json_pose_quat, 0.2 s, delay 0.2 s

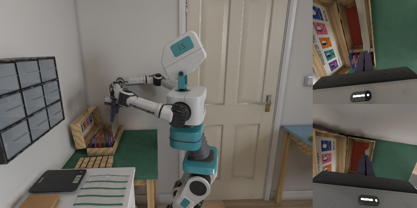R 659 -206 204, 21 -2 -98, -93 -32 -19, 2. L 594 -18 203, 21 1 -98, -93 -32 -21, 2. Base. Camera -164 1205 700, 31 -91 -27, -95 -31 -3
{"right": {"position": [0.659, -0.206, 0.204], "rotation": [0.054, -0.807, 0.581, -0.090], "gripper": 0.002}, "left": {"position": [0.594, -0.018, 0.203], "rotation": [0.068, -0.807, 0.580, -0.082], "gripper": 0.002}, "base": [0.000, 0.000, 0.000]}

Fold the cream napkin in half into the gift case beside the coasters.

{"right": {"position": [0.744, -0.195, 0.204], "rotation": [0.167, -0.789, 0.565, -0.173], "gripper": 0.000}, "left": {"position": [0.681, -0.007, 0.203], "rotation": [0.191, -0.785, 0.563, -0.173], "gripper": 0.000}}
